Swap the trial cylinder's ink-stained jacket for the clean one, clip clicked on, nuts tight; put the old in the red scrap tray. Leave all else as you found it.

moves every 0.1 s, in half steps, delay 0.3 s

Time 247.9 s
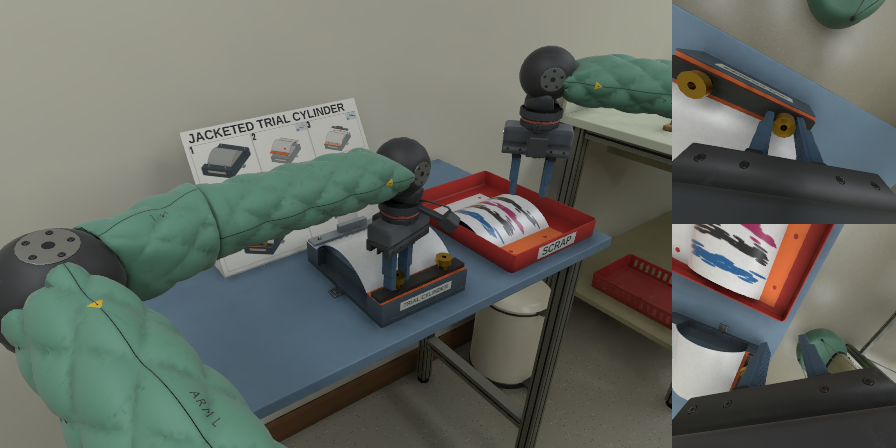C529 R586603465500600500595500469041e707564434 L523630433500600500418500443028e435567342

L499498498500612500500
L499498498500604500500
L499498498500566500500
L499498498500526500500
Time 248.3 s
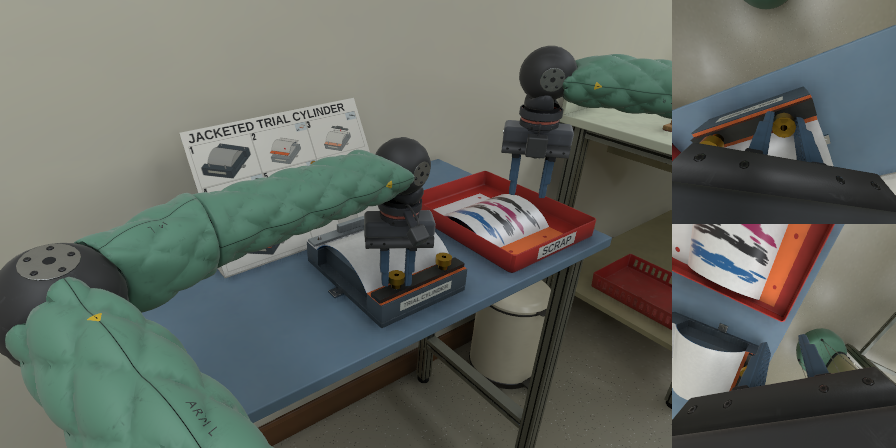C529 R586603465500600500595500469041e707564434 L523630433500600500402500521028e435571342

hold
hold
L499498498500492500513
L499498498500480500500e506500507
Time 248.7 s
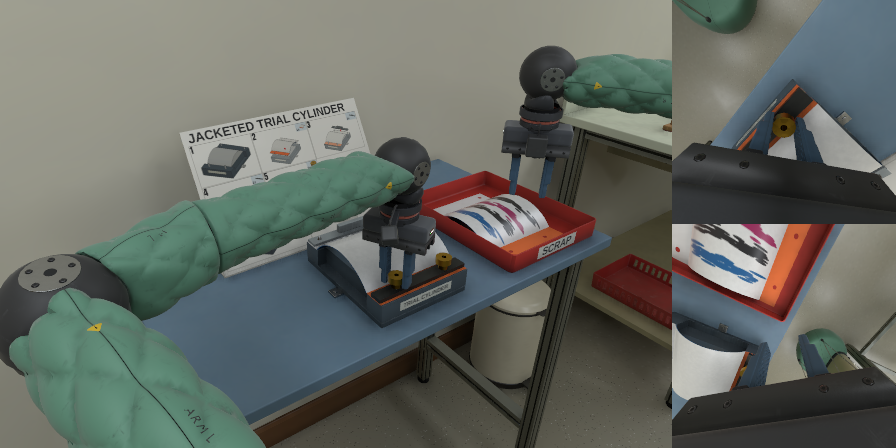C529 R586603465500600500595500469041e707564434 L523630433500600500413500549028e434573342

L499498498500446500500
L501496498500410500500
L501496496500392500500e507484504
L499496496500392500500
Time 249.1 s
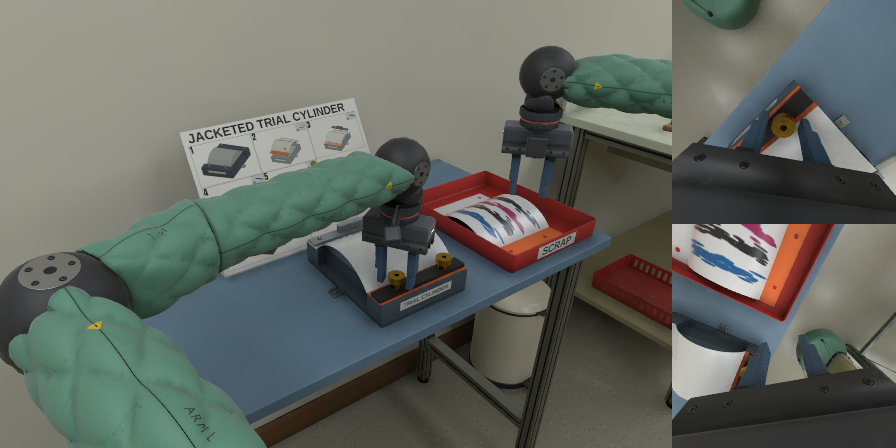C529 R586603465500600500595500469041e707564434 L522630433500600500405500533041e435572342

L499496496500390500500
L499498498500390500500
L499498498500388500500e510484506
L501496498502388499500
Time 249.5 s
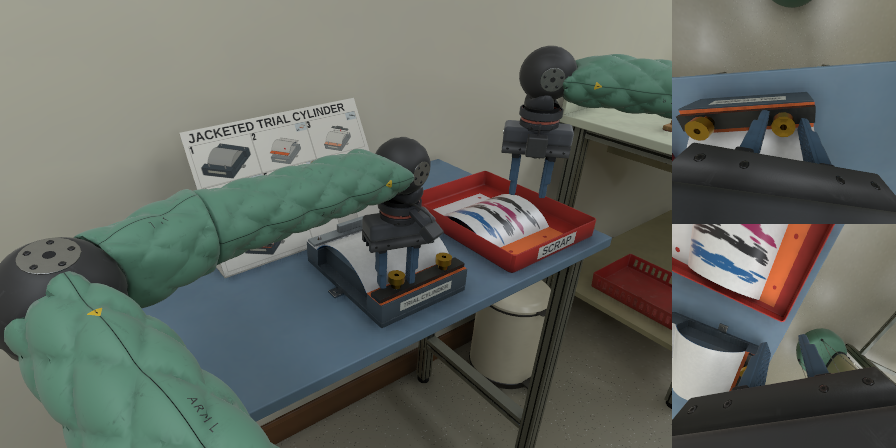C529 R586603465500600500595500469041e707564434 L523630433500600500411500455041e435568342

L501496496502388501500
L499496496500390500500e510482506
L499496498500388500500
L499496498500390500500
